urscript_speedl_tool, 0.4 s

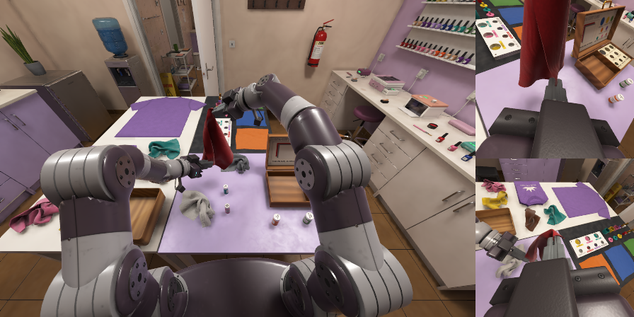R -76 294 534, -73 53 43, 26 -36 89, 2. L -124 509 475, 60 50 63, 73 -1 -69, 2. Base. Camera 1536, 0 71 71, 100 0 0

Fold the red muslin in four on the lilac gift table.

speedl(in_tool([-0.005, -0.001, -0.004, 0.00, -0.02, -0.01]), a=5) # right
rq_move(248) # right
speedl(in_tool([0.002, -0.001, -0.002, 0.01, -0.03, 0.02]), a=5) # left
rq_move(255) # left
set_base([0.000, 0.000, 0.000])
